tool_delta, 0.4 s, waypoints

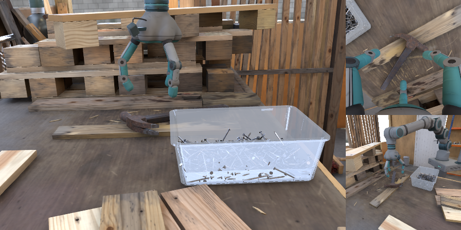R -49 210 871, -5 100 -4, -53 1 84, 122, tips 0 -78 179, 58 34 179, -58 34 179. Camera 328, -1 32 95, 100 3 0

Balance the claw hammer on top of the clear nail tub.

R502514520499500500468t500516500i484490500m516491500
